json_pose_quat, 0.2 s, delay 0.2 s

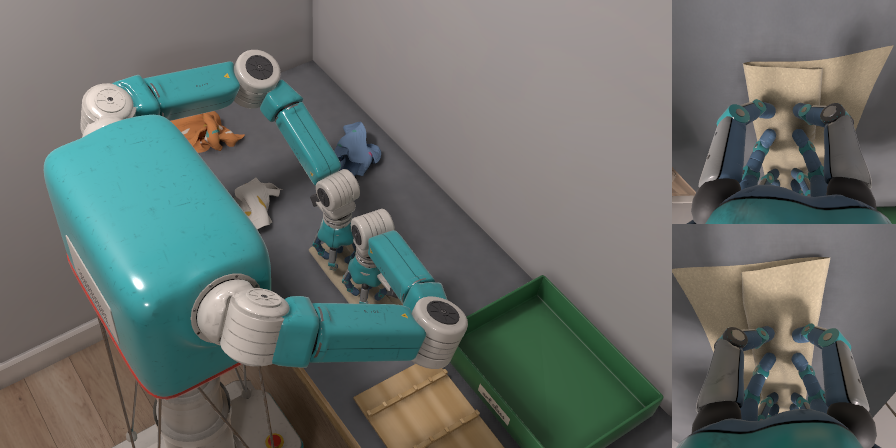R 394 -106 25, 0 2 -100, -69 72 1, 32, tips 0 -23 124, 21 0 122, 0 22 123, -23 0 123. L 395 11 26, 1 -1 -100, 73 69 0, 32, tips 0 22 123, 22 0 123, 0 -23 123, -23 0 123. Base. Camera -270 -937 1484, 37 53 -76, 83 -55 2
{"right": {"position": [0.394, -0.106, 0.025], "rotation": [0.003, -0.372, 0.928, 0.008], "gripper": 0.032, "thumb": [0.000, -0.023, 0.124], "index": [0.021, 0.000, 0.122], "middle": [0.000, 0.022, 0.123], "ring": [-0.023, 0.000, 0.123]}, "left": {"position": [0.395, 0.011, 0.026], "rotation": [0.005, 0.396, 0.918, -0.005], "gripper": 0.032, "thumb": [0.000, 0.022, 0.123], "index": [0.022, 0.000, 0.123], "middle": [0.000, -0.023, 0.123], "ring": [-0.023, 0.000, 0.123]}, "base": [0.000, 0.000, 0.000]}

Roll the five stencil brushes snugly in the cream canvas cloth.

{"right": {"position": [0.378, -0.108, 0.023], "gripper": 0.033, "thumb": [0.000, -0.023, 0.123], "index": [0.024, 0.000, 0.124], "middle": [0.000, 0.023, 0.124]}, "left": {"position": [0.380, 0.011, 0.024], "rotation": [0.004, 0.395, 0.918, -0.006], "thumb": [0.000, 0.023, 0.123], "index": [0.023, 0.000, 0.123]}}
